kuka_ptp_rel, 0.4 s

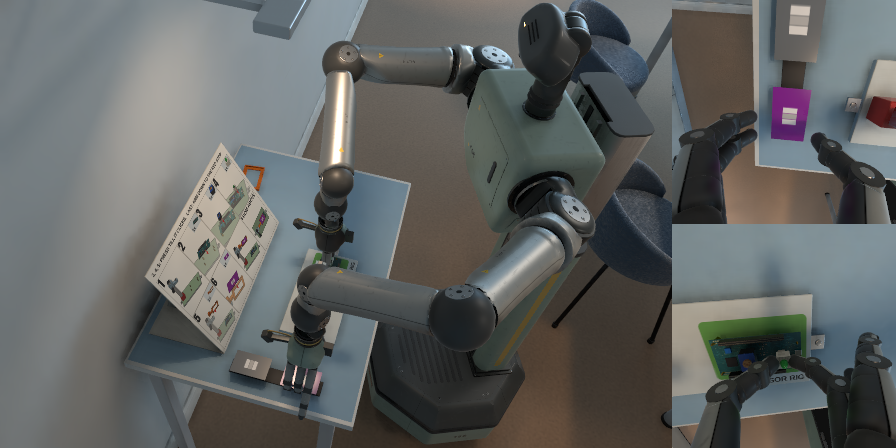R joints 98 5 -117 96 -67 9 -69, 453 -5 812, -7 -6 -100, -36 -93 8, 9, tips 0 -14 144, 23 88 141, 0 12 146, -23 79 145. L joints 110 42 -131 96 -63 8 -150, 552 317 846, 2 5 -100, -37 -93 -6, 62, tips 0 41 145, 23 -39 147, 0 -39 147, -23 -103 129. Torso joints 695. Base. Camera 641 858 2037, -14 -62 -78, -99 13 7

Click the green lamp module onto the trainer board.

R: PTP_REL {A1 -0.89, A2 -0.44, A3 -0.41, A4 -0.87, A5 0.37, A6 -0.45, A7 0.17}
R: GRIP(0.0)
L: PTP_REL {A1 -0.03, A2 -0.05, A3 0.00, A4 -0.07, A5 0.00, A6 0.03, A7 -0.02}
L: GRIP(61.4)
